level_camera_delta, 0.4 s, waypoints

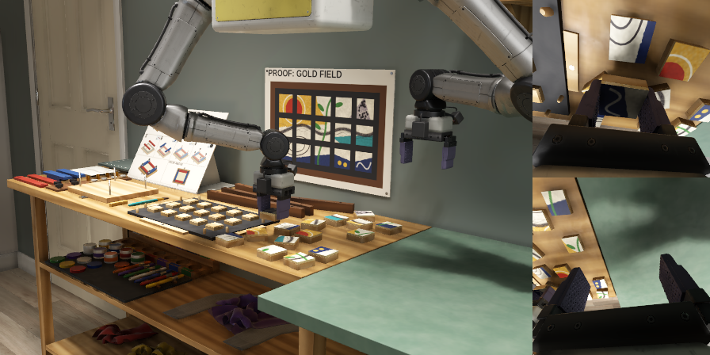R 373 228 1371, 0 100 0, 72 0 -69, 94. L 19 379 1472, 0 100 -1, 76 -1 -65, 50. Base. Camera 446, 0 19 98, 100 0 0

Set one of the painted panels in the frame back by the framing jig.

R500500500 L441499521500430501490 B500500500
